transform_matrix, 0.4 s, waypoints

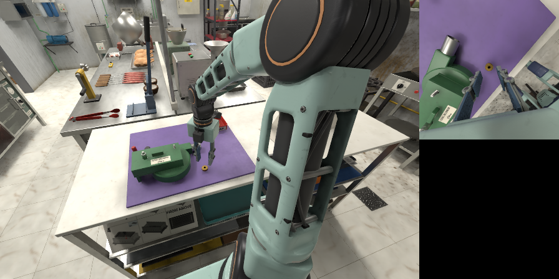R 438 -14 86, 0 0 -100, -66 -75 0, 41. Base. Camera 0 109 588, 71 -24 -66, -31 -95 0
matrix: 0.754 -0.657 0.004 0.438 -0.657 -0.754 -0.003 -0.014 0.006 0.000 -1.000 0.086; gripper: 0.041
base: 0.000 0.000 0.000

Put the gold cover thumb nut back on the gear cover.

matrix: 0.819 -0.574 0.008 0.438 -0.574 -0.819 -0.002 -0.015 0.008 -0.003 -1.000 0.033
